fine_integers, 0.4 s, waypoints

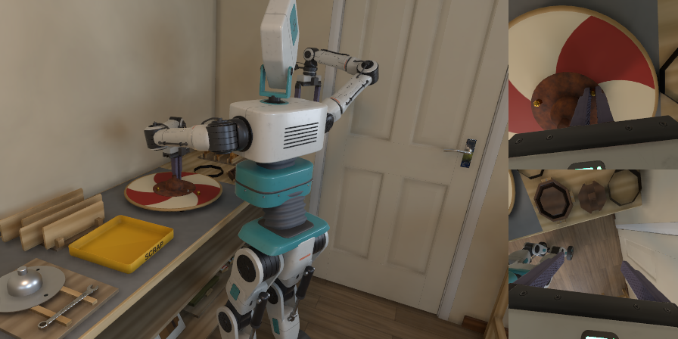R 316 -478 359, 0 0 -100, 0 -100 0, 128. L 569 98 44, 0 0 -100, 30 -95 0, 12. Base. Camera -810 904 684, 68 -64 -35, -67 -74 5
31609,-47828,35900,-31411,16,14,12800,56891,9754,4378,-31020,-4827,-16,1182,0,0,0

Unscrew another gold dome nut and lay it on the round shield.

31584,-47825,35907,-31411,15,8,12800,56895,9755,4457,-25444,-18385,2,0,1,0,1
